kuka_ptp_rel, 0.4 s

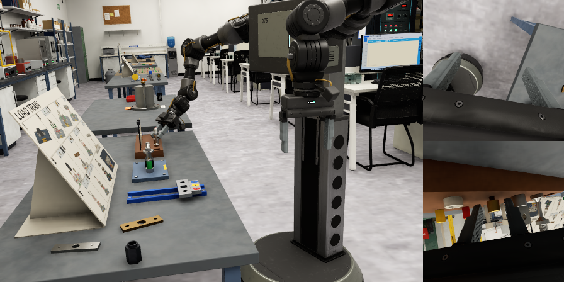R joints 51 75 -121 98 34 -7 74, 454 -484 812, 78 25 -57, -31 95 0, 34. L joints 112 60 -130 86 -70 12 2, 500 542 988, 1 0 -100, 92 -39 1, 95. Torso joints 795. Base. Camera 1145 1193 1242, -49 -83 -25, -85 52 -5

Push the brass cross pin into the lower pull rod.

R: PTP_REL {A1 0.04, A2 0.01, A3 0.03, A4 -0.01, A5 -0.07, A6 0.01, A7 0.03}
R: GRIP(0.0)
L: PTP_REL {A1 -0.03, A2 -0.04, A3 0.00, A4 -0.05, A5 0.01, A6 0.02, A7 -0.01}
